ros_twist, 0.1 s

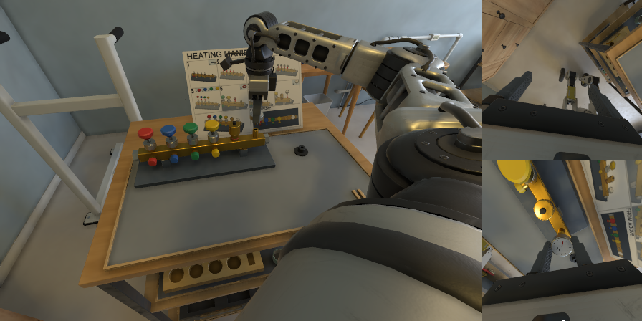R 422 -470 961, 0 0 -100, 65 -76 0, 38. L 364 275 1073, 0 0 -100, 0 -100 0, 110. Base. Head -47 43. Camera 97 -60 1270, 50 -53 -69, -73 -69 0

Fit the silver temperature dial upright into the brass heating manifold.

right_twist: {linear: {x: 0.002, y: -0.002, z: -0.031}, angular: {x: 0.00, y: 0.00, z: 0.00}}
right_gripper: {position: 0.033}
left_twist: {linear: {x: 0.000, y: 0.000, z: 0.000}, angular: {x: 0.00, y: 0.00, z: 0.00}}
left_gripper: {position: 0.110}
cmd_vel: {linear: {x: 0.000, y: 0.000}, angular: {z: 0.00}}
head: {pan: 0.00, tilt: 0.00}
